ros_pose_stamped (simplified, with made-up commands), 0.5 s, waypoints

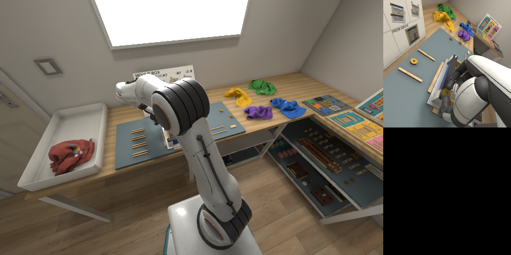R 612 90 84, 1 -1 -100, -4 -100 1, 7, tips 24 46 154, 25 85 156, 9 64 89, -14 60 79, -31 59 72. Base. Camera 16 131 669, 64 -23 -74, -34 -94 0
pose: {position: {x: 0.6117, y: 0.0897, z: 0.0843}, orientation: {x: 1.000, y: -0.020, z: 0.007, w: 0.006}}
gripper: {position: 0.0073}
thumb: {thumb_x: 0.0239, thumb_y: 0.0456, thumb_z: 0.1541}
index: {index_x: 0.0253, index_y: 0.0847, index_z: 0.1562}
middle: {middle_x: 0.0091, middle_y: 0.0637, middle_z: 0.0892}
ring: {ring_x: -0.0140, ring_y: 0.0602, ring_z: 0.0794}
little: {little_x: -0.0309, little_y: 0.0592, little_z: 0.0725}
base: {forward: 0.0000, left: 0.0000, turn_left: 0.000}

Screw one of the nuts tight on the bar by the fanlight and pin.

pose: {position: {x: 0.6126, y: 0.0933, z: 0.0812}, orientation: {x: 0.841, y: -0.541, z: -0.001, w: 0.003}}
gripper: {position: 0.0000}
thumb: {thumb_x: 0.0252, thumb_y: 0.0527, thumb_z: 0.1513}
index: {index_x: 0.0266, index_y: 0.0784, index_z: 0.1535}
middle: {middle_x: 0.0091, middle_y: 0.0637, middle_z: 0.0891}
ring: {ring_x: -0.0146, ring_y: 0.0609, ring_z: 0.0792}
little: {little_x: -0.0303, little_y: 0.0591, little_z: 0.0725}
base: {forward: 0.0003, left: 0.0001, turn_left: 0.000}
